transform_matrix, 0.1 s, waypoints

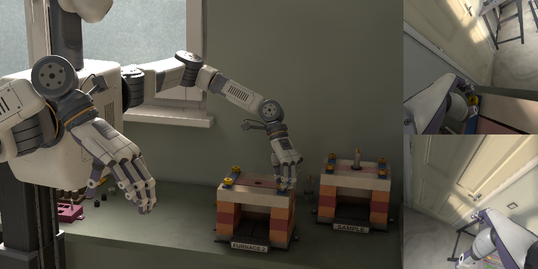R 420 -380 491, 0 0 -100, 100 0 0, 96, tips 15 -12 123, 21 106 124, 4 106 125, -13 107 122, -28 104 102. L 459 469 208, 0 0 -100, -74 67 1, 20, tips 15 -29 124, 24 -64 125, 6 -64 125, -10 -43 56, -22 -42 51. Base. Camera 929 -1181 896, -39 87 -30, 91 41 0
right matrix: 0.001 1.000 -0.001 0.420 1.000 -0.001 0.000 -0.380 0.000 -0.001 -1.000 0.491; gripper: 0.096; thumb: 0.015 -0.012 0.123; index: 0.021 0.106 0.124; middle: 0.004 0.106 0.125; ring: -0.013 0.107 0.122; little: -0.028 0.104 0.102
left matrix: -0.669 -0.743 -0.004 0.459 -0.743 0.669 0.004 0.469 0.000 0.006 -1.000 0.208; gripper: 0.020; thumb: 0.015 -0.029 0.124; index: 0.024 -0.064 0.125; middle: 0.006 -0.064 0.125; ring: -0.010 -0.043 0.056; little: -0.022 -0.042 0.051
base: 0.000 0.000 0.000

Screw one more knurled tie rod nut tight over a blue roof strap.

right matrix: 0.001 1.000 -0.001 0.420 1.000 -0.001 0.001 -0.381 0.001 -0.001 -1.000 0.490
left matrix: -0.923 -0.384 0.001 0.459 -0.384 0.923 0.003 0.467 -0.002 0.002 -1.000 0.208; gripper: 0.005; thumb: 0.016 -0.045 0.120; index: 0.023 -0.057 0.123; middle: 0.006 -0.056 0.123; little: -0.021 -0.041 0.052
base: 0.000 0.000 -0.001
